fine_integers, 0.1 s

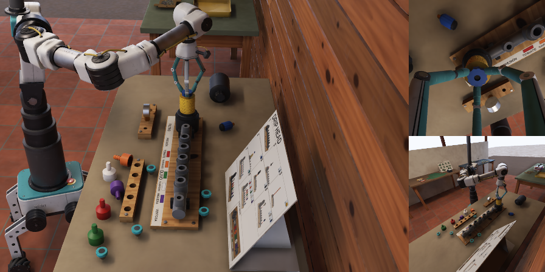R 567 -370 179, 0 0 -100, -98 -17 0, 32, tips 0 -22 198, 21 10 199, -19 11 199. Base. Camera 132 -1836 1024, 27 78 -56, 95 -31 2
56658,-36985,17890,-24068,20170,33,3229,0,-2209,19823,2069,1034,19888,-1928,1141,19890,0,0,0

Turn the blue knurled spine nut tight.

56562,-37048,17937,-17118,26324,47,1773,0,-844,19417,-43,58,19154,68,30,19190,1,-22,-2
